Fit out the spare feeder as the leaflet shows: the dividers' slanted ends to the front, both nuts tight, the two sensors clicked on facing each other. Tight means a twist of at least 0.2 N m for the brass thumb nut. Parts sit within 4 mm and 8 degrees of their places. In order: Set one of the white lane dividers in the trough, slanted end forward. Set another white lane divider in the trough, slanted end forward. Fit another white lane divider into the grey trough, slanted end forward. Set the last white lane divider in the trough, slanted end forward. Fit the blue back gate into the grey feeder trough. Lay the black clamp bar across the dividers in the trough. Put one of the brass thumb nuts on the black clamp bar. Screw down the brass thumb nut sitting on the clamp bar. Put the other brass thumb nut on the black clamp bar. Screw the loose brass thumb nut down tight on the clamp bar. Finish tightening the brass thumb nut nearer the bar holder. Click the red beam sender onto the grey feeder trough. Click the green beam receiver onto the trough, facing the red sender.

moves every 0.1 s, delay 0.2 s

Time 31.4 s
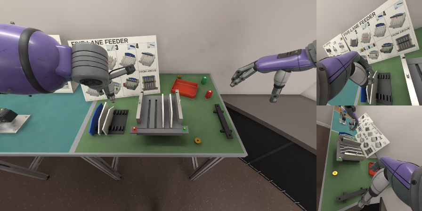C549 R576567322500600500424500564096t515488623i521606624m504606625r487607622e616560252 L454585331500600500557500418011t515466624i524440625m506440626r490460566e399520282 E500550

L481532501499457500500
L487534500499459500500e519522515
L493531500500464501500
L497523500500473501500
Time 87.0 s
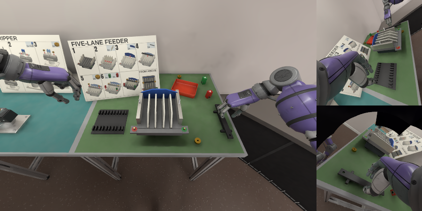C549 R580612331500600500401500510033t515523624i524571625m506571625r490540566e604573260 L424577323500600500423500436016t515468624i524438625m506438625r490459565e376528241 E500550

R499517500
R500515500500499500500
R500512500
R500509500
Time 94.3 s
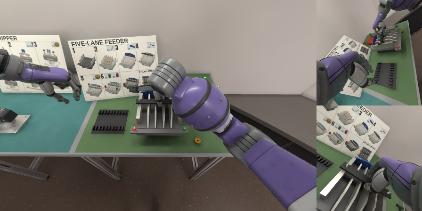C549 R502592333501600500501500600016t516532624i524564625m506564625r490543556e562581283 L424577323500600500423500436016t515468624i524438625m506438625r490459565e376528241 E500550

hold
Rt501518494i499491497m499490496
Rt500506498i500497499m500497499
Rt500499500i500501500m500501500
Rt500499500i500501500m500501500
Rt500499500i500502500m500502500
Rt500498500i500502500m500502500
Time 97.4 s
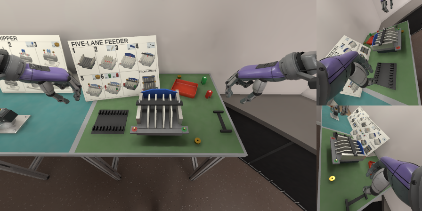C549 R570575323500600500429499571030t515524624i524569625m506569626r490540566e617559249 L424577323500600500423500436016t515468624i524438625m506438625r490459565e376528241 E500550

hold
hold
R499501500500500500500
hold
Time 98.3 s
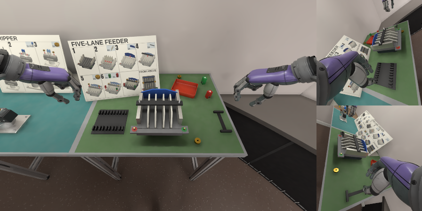C549 R576577322500600500424500565030t515524624i524569625m506569626r490540566e619559245 L424577323500600500424500436016t515468624i524438625m506438625r490459565e376528241 E500550

B549498501
B556498501
B556498500
B551498500
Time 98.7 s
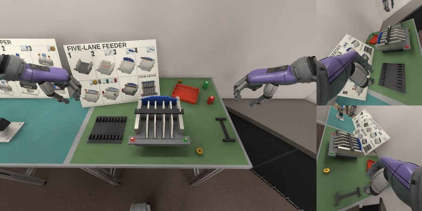C549 R576577322500600500424500565030t515524624i524569625m506569626r490540566e619559245 L424577323500600500424500436016t515468624i524438625m506438625r490459565e376528241 E500550

B540498501
B527499501
R500498497 B512499500
hold
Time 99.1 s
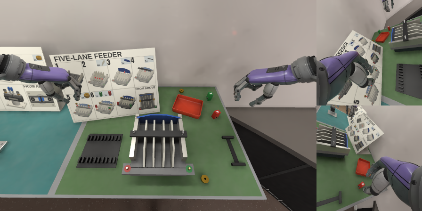C549 R576577322500600500424500565030t515524624i524569625m506569626r490540566e619558244 L424577322500600500423500436016t515468624i524438625m506438625r490459565e376528240 E500550

hold
hold
hold
hold
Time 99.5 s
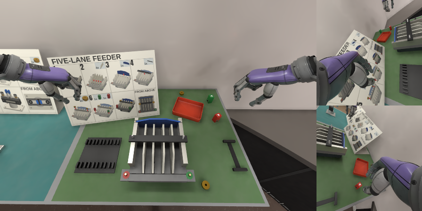C549 R576577322500600500424500565030t515524624i524569625m506569626r490540566e619559246 L424577323500600500423500436016t515468624i524438625m506438625r490459565e376528242 E500550

hold
hold
R492507510501498499500t500498500i500502500m500502500
R483514522502495498500
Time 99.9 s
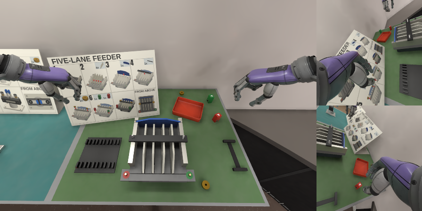C549 R576577322500600500424500565030t515524624i524569625m506569626r490540566e619559245 L424577323500600500423500436016t515468624i524438625m506438625r490459565e376528241 E500550

R475520532503493498500
R471524537504492497500
R468527540505491497500
R468527541506490497500
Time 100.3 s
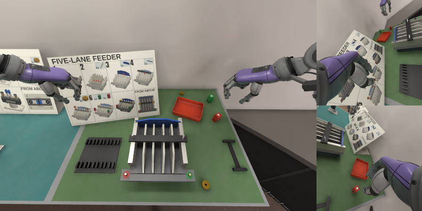C549 R570582330502600502420500560034t515522624i524571625m506571626r490540566e614563254 L424577323500600500423500436016t515468624i524438625m506438625r490459565e376528241 E500550

R469526540506491497500
R468527540505491498500
R468527541505491498500
R468527541506491498500
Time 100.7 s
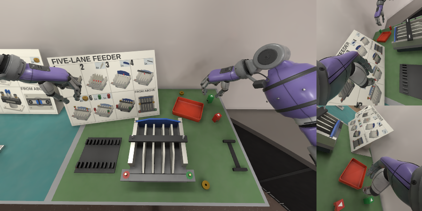C549 R557594348505599509412500548034t515522624i524571625m506571626r490540566e600570269 L424577323500600500424500436016t515468624i524438625m506438625r490459565e376528241 E500550

R468527540506491498500
R470526538506491498500
R475522533506492498500
R481517525505495499500
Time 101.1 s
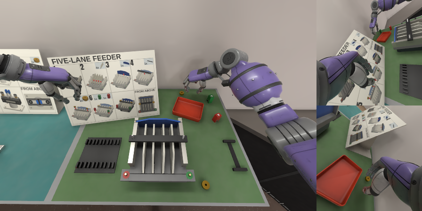C549 R544604364506599516407500537034t515522624i524571625m506571626r490540566e583571283 L424577323500600500424500436016t515468624i524438625m506438625r490459565e376528241 E500550

R489510514503497499500
hold
hold
hold
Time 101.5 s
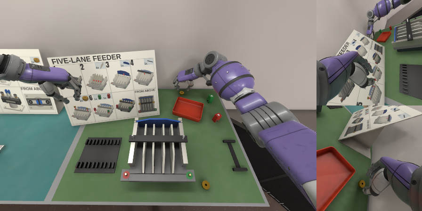C549 R534613377507597523403500526034t515522624i524571625m506571626r490540566e570567291 L424577323500600500423500436016t515468624i524438625m506438625r490459565e376528241 E500550

hold
R500508501
R501515502
R501517501500500501500
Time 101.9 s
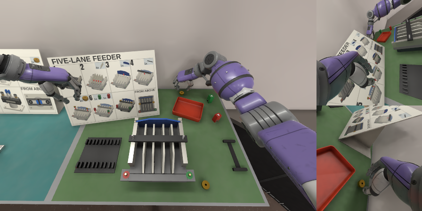C549 R534613377507597524403500526034t515522624i524571625m506571626r490540566e570567291 L424577323500600500423500436016t515468624i524438625m506438625r490459565e376528241 E500550

R500515500
R500512500
R500508501
R500504500
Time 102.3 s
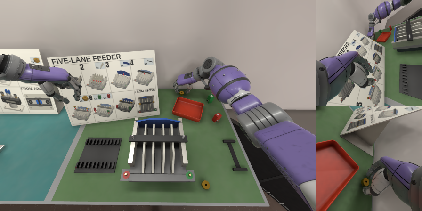C549 R534620377506597523403500526034t515522624i524571625m506571626r490540566e568568291 L424577323500600500423500436016t515468624i524438625m506438625r490459565e376528241 E500550

hold
hold
Rt500503500i500497500m500496500
R500501500t500506500i500495500m500494500
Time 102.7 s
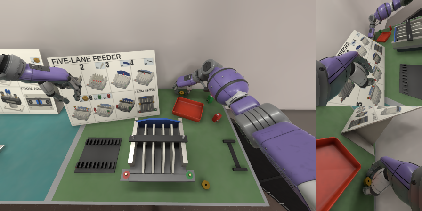C549 R534622378506597524403499526034t515522624i524571625m506571626r490540566e567569291 L424577323500600500423500436016t515468624i524438625m506438625r490459565e376528241 E500550

Rm500494500
Rt500505500i500495500m500494499
Rt500505500i500495500m500494500
Ri500495500m500494500
